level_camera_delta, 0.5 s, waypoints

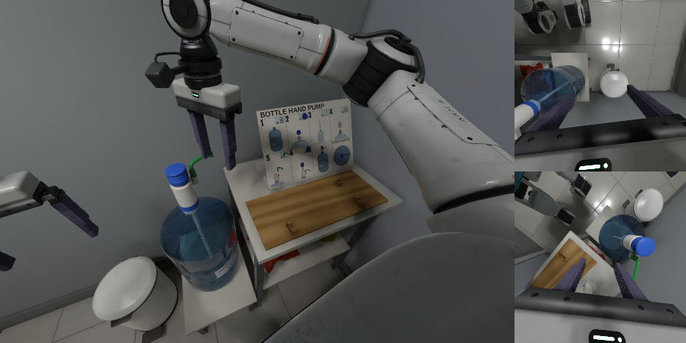R -94 248 332, 0 100 0, -83 0 55, 69. L -432 354 169, 0 100 0, -87 0 -50, 128. Base. Head -30 41. Camera 509, 0 66 75, 100 0 0

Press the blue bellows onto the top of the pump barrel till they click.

done
